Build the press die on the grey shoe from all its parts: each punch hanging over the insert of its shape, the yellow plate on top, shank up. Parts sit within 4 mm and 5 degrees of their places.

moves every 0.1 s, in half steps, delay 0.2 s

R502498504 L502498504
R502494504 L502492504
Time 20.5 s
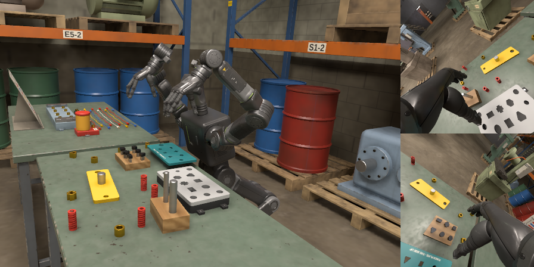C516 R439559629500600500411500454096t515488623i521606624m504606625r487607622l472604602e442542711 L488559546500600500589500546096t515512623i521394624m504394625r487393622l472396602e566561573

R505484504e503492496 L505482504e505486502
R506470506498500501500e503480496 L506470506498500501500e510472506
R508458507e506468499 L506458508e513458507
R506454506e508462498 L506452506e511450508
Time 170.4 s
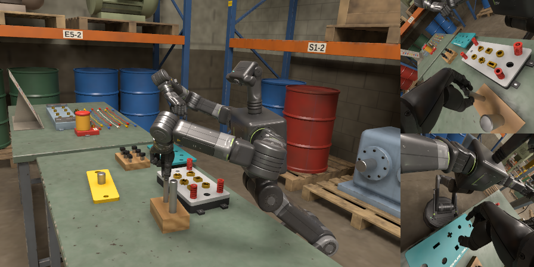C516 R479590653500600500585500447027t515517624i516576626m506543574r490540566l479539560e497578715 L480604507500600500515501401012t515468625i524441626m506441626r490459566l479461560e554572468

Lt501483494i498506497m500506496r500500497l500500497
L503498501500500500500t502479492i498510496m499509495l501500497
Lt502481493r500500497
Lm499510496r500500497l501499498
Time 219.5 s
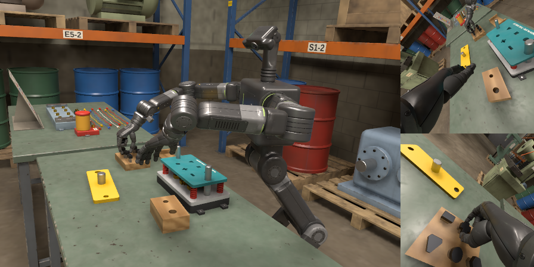C516 R421625621500600500414500450014t515526624i515567625m506543571r490540564l479539558e489560695 L482588477500600500565500424023t569412586i531378614m506370621r480377615l456396600e570544467

R501448502m500500497r500500497l500500497
R501426502
R506410499m500500497r500501497l500500498
R512406493
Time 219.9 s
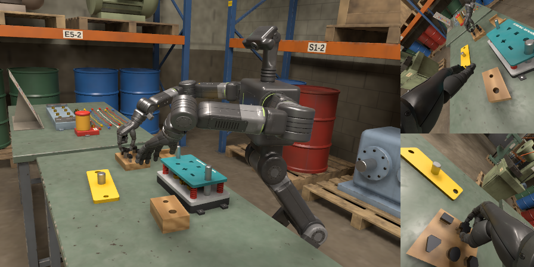C516 R421618621500600500414500450014t515527624i515567625m506544568r490540560l479539554e490556696 L482588477500600500565500424023t569412586i531378614m506370621r480377615l456396600e570544467

R521408484m500500497l500501498
R532418471
R549440456m500501498r499501499l500501499e495462487
R564460441
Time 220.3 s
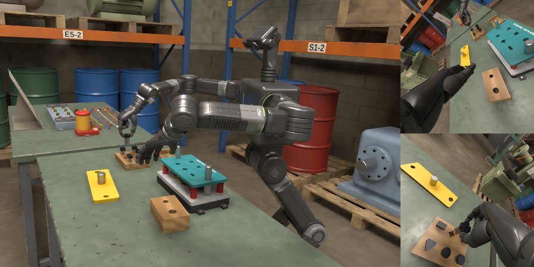C516 R423601619499600499414499450014t515527624i515567625m506544565r491540558l479539553e490550696 L482588477500600500565500424023t569412586i531378614m506370621r480377615l456396600e570544467

R578478426
R586490420m500501499r500501499l500501499
R591496415
R590498418
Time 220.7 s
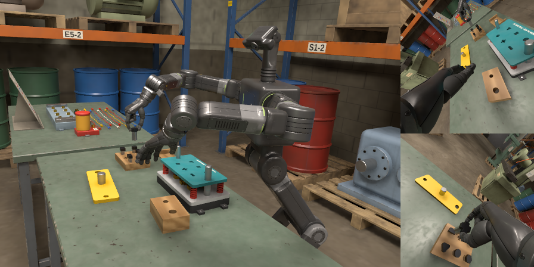C516 R435593607500600499414499450014t515527624i515567625m506545563r490541557l479540552e488544692 L482588477500600500565500424023t569412586i531378614m506370621r480377615l456396600e570544467

R592498417
R591498415
R591498415
R592498414
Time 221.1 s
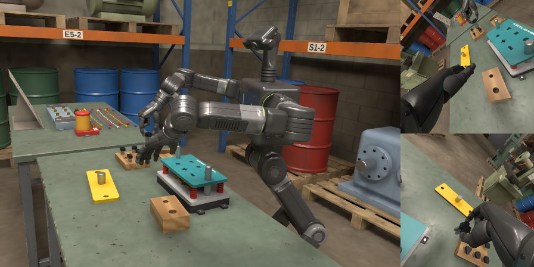C516 R457592586500600499414499450015t515527624i515567625m506545563r490542556l478541551e483541677 L482588477500600500565500424023t569412586i531378614m506370621r480377615l456396600e570544467

R592496417
R593496416
R590496418
R583498422
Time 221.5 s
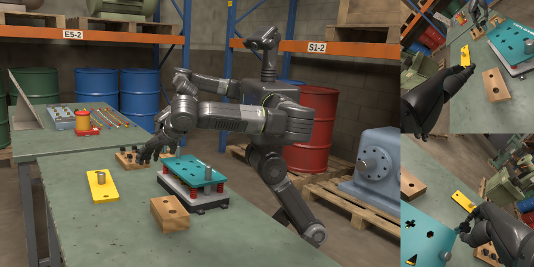C516 R475593568500600500414499450015t515527624i515567625m506545563r490542556l478541551e481539656 L482588477500600500565500424023t569412586i531378614m506370621r480377615l456396600e570544467

R569504438
R553512456
R529528478e508526455
R511540492e499548480
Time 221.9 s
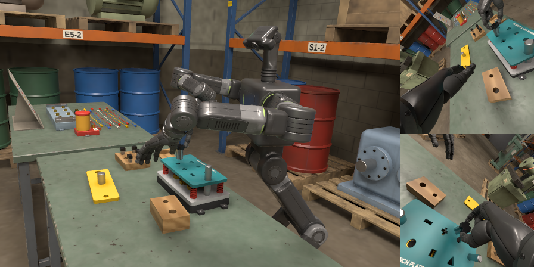C516 R491594552500600500414500450015t515527624i515567625m506545563r490542556l478541551e484539638 L482588477500600500565500424023t569412586i531378614m506370621r480377615l456396600e570544467

R503530501e497540490 Le500498500
hold
hold
hold
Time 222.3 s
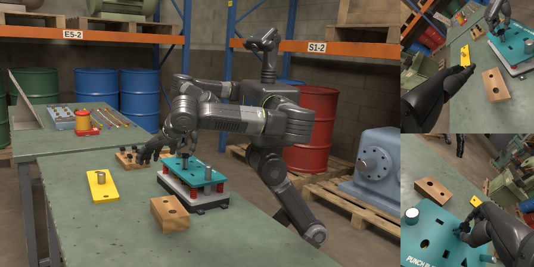C516 R494600550500600500414500450015t515527624i515567625m506545563r490542556l478541551e483546636 L482588477500600500565500424023t569412586i531378614m506370621r480377615l456396600e570545467

R504498503500500500500
R504500503500504500500
R502502504500508500500
R502504504
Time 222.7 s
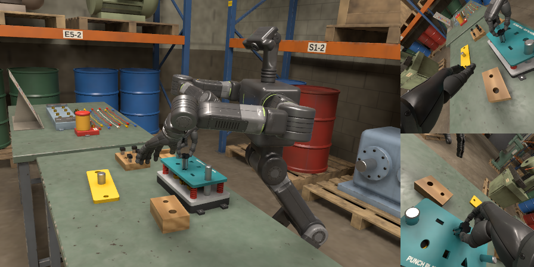C516 R494600550500600500413500450015t515527624i515567625m506545563r490542556l478541551e484546635 L482588477500600500565500424023t569412586i531378614m506370621r480377615l456396600e570544467

R502508504
R502508504
R502508504e500520496
R501508502e500526496
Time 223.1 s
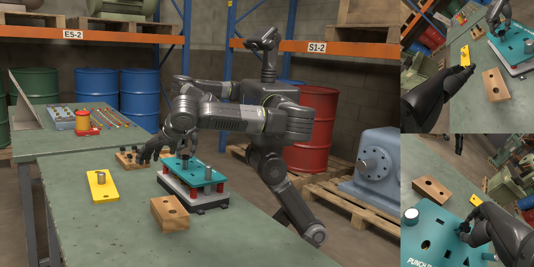C516 R494602550500600500412500453015t515527624i515567625m506545563r490542556l478541551e484547635 L482588477500600500565500424023t569412586i531378614m506370621r480377615l456396600e570544467

R501510502e502520492
R501508502e502514495
R502510504e502514495
R502510504e502516495
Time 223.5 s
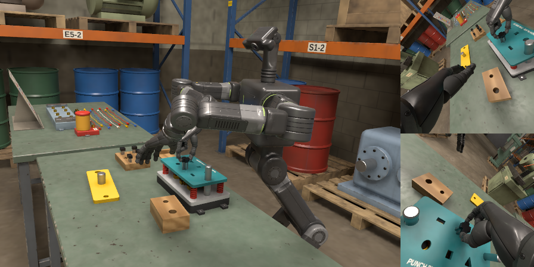C516 R494604550500600500412500453015t515527624i515567625m506545563r490542556l478541551e484550635 L482587477500600500565500424023t569412586i531378614m506370621r480377615l456396600e570544467

R501508502e501514497
R502508504e501516497
R502508504e503518494
R501508502
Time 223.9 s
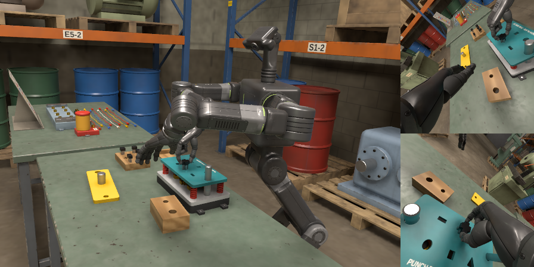C516 R494607550500600500412500453015t515527624i515567625m506545563r490542556l478541551e483554635 L482588477500600500565500424023t569412586i531378614m506370621r480377615l456396600e570544467

R501508502
R502510504e501516497
R501508502e503520494
R501508502e503516494
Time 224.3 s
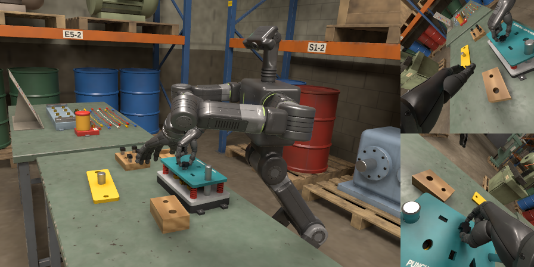C516 R494609550500600500412500453015t515527624i515567625m506545563r490542556l478541551e484556635 L482588477500600500565500424023t569412586i531378614m506370621r480377615l456396600e570543467

R501508502e503510494
Re503512496
R501500502t503514496r500501499l500501500
R501498502
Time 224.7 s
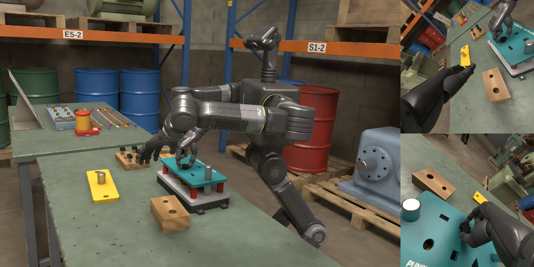C516 R494612550500600500412500453015t515526624i515567625m506545563r490542556l478541551e484560635 L482588477500600500565500424023t569412586i531378614m506370621r480377615l456396600e570544467

hold
hold
hold
hold
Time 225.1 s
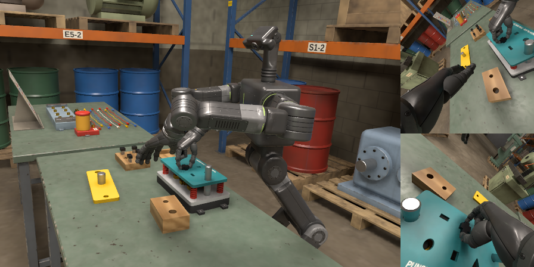C516 R494612550500600500412500453015t515526624i515567625m506545563r490543556l478542551e484561635 L482588477500600500565500424023t569412586i531378614m506370621r480377615l456396600e570544467

hold
Rt501509498i501492498
R502496504500502500500t500502500i500499500
Rt500499500i500501500
R501490502t500499500i500501500
R498468505t500498500i500502500
R490446512t500498500i500502500
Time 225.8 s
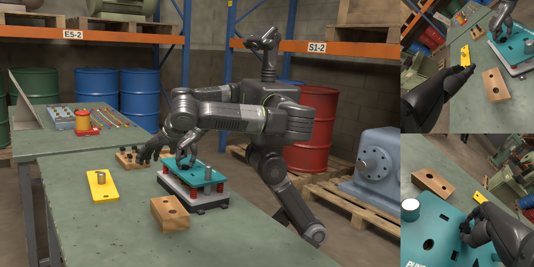C516 R494612550500600500412500453017t515524624i515569625m506545563r490543556l478542551e484561635 L482588477500600500565500424023t569412586i531378614m506370621r480377615l456396600e570544467

R463450538t500497500i500503500m500499502r500499502l500499501
R435468562500498500500m500499505
R417486578i500502500m500500506r500499505l501498505
R412494581500498500500m500500506l501499503
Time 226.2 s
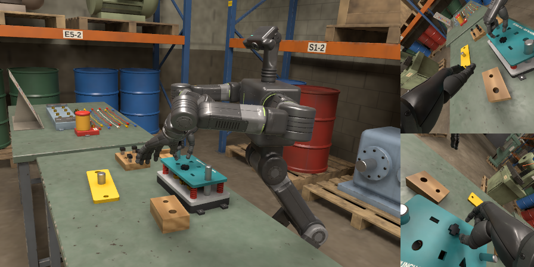C516 R486603556500600500412500453021t515522624i515571625m506544565r490542557l478541552e481555644 L482588477500600501565500424023t569412586i531378614m506370621r480377615l456396600e570544467

R411498584500498500500m500500506r500499507l501499506
R413498583500498500500m500499505
R414498580500498500500m500500502r500499504l500499504
R412498581m500500502
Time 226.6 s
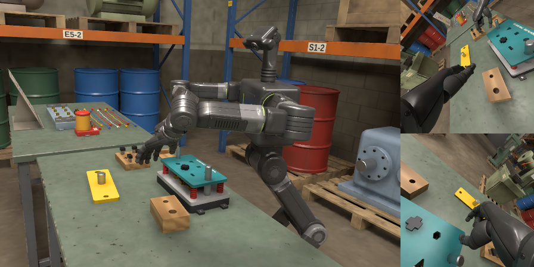C516 R468602574500600500412500452022t515521624i515573625m506544572r490541564l479540558e481554665 L482588477500600500565500424023t569412586i531378614m506370621r480377615l456396600e570544467

R415498582500498500500m500500501r500500501
R413498583
R411498584
R414502580500498500500
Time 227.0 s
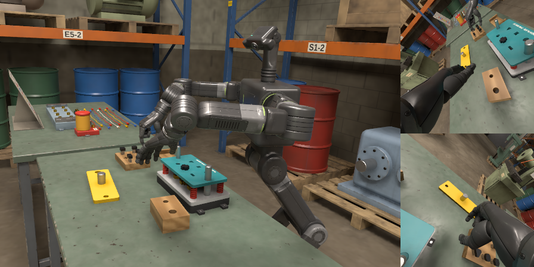C516 R451602588500600500413500451022t515521624i515573625m506544574r490540566l478539559e483554678 L482588477500600500565500424023t569412586i531378614m506370621r480377615l456396600e570544467

R422518574
R433538565
R453558548
R474568528
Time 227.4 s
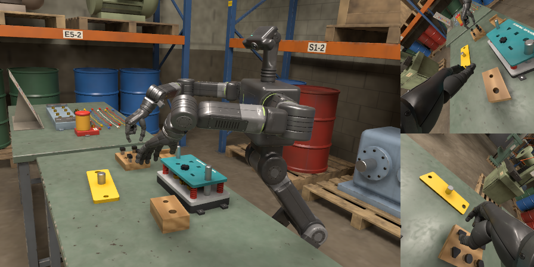C516 R432606606501600500414501450022t515521624i515573625m506544574r490540566l478539559e487557690 L482588477500600500565500424023t569412586i531378614m506370621r480377615l456396600e570544467

R490566515
R497554506499500503500
R501530502
hold
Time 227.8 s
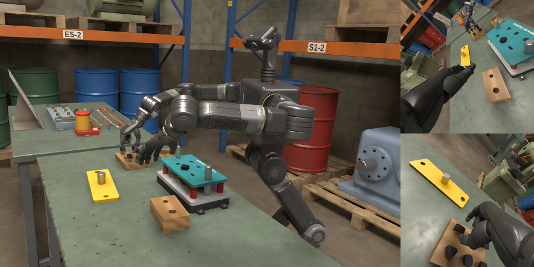C516 R428620610500600500414500450022t515521624i515573625m506544574r490540566l478539559e488563691 L482588477500600500565500424023t569412586i531378614m506370621r480377615l456396600e570544467

hold
hold
R501506502500502500500t500503500i500498500
R501512502500504500500t500505500i500495500
R501516502
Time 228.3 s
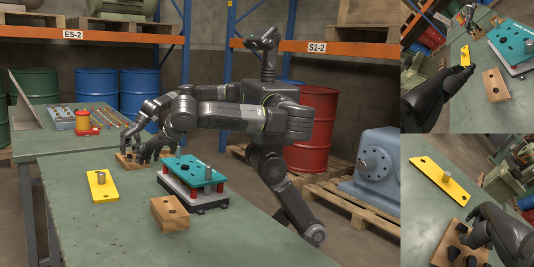C516 R428621609500600500414500450022t515521624i515573625m506544574r490540566l478539559e488564691 L482588477500600500565500424023t569412586i531378614m506370621r480377615l456396600e570544467

R501514502t500504500i500495500
Rt500504500i500495500
Rt500504500i500495500
Rt500504500i500495500
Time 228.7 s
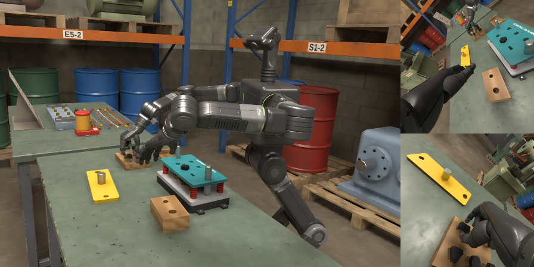C516 R428625609500600500413500451015t515526624i515568625m506544574r490540566l478539559e488565690 L482588477500600500565500424023t569412586i531378614m506370621r480377615l456396600e570544467

Rt500504500i500495500
R501498502t500504500i500495500
Rt500504500i501495500
Rt500503499i500497499
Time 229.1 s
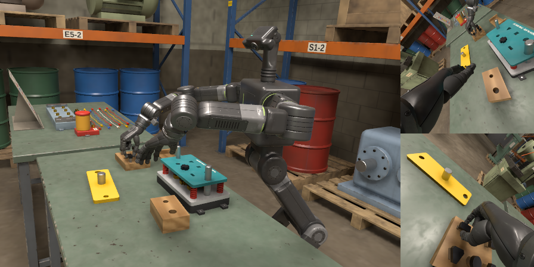C516 R428625609500600500413500451007t515531624i515562626m506544574r490540566l478539559e488566690 L482588477500600500565500424023t569412586i531378614m506370621r480377615l456396600e570544467

Rt500508498i501492497m500500498r500500498l501500499
Rt501513496i502487495m500500497r500500497l501500497
R501496502t501514495i502486495
R501488502t501515495i502486495m500500497r500500497l501500497
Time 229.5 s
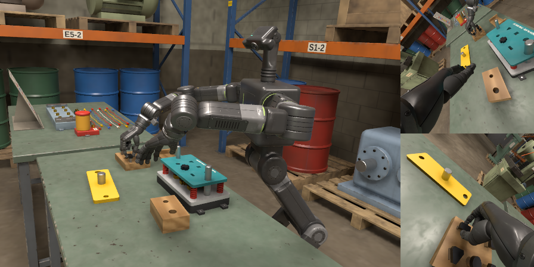C516 R428625609500600500413500451005t515532624i515560626m506544574r490540566l478539559e488566690 L482588477500600500565500424023t569412586i531378614m506370621r480377615l456396600e570544467

R501474502m500500497r500500497l501501497
R503448501m500500497
R504426503m500500497r500500497l500500498
R506410499m500500497l500500498
